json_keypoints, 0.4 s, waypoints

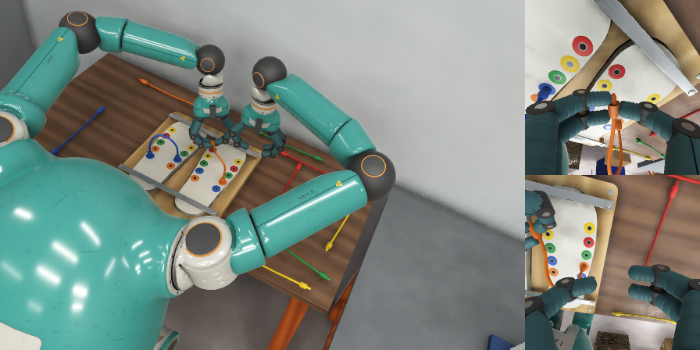R 461 -159 920, -1 -2 -100, 25 -97 1, 33, tips 0 -25 129, 12 24 131, -12 24 131. L 479 -35 846, -21 -22 -95, 60 -80 6, 6, tips 0 14 129, 12 -9 131, -12 -9 130. Base. Camera -280 -398 1752, 62 17 -76, 43 -89 15
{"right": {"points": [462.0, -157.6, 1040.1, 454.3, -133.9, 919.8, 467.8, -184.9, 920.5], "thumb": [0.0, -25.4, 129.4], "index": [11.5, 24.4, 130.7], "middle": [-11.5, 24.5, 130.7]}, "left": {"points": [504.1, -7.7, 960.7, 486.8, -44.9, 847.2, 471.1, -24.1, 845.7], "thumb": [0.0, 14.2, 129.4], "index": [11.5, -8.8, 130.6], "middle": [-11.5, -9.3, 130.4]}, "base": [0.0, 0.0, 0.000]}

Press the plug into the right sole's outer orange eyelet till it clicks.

{"right": {"points": [462.0, -157.6, 1040.0, 453.1, -129.5, 919.6, 468.9, -189.3, 920.4], "thumb": [0.0, -29.9, 129.5], "index": [11.5, 28.9, 130.7], "middle": [-11.5, 28.7, 130.7]}, "left": {"points": [503.6, -8.2, 961.9, 489.1, -47.4, 848.2, 468.9, -21.5, 846.6], "thumb": [0.0, 18.0, 130.0], "index": [11.5, -13.2, 131.1], "middle": [-11.5, -13.1, 130.8]}, "base": [-0.1, -0.1, 0.000]}
